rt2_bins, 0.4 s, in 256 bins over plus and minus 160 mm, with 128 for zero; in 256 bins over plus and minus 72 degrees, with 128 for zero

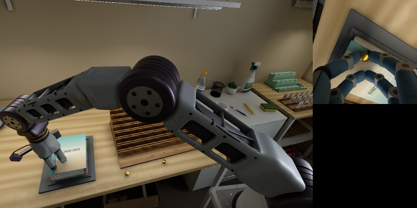R 933 -281 873, -10 -8 -99, 65 -76 -1, 10, tips 18 -13 146, 18 13 146, -18 5 146, -18 -5 146. Base. Camera 693 164 1458, -19 -79 -58, -98 16 10

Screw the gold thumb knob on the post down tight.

0 126 140 129 127 128 37 255 128 128 128 128 128 128 128 128 128 128 128 128 128 128 128
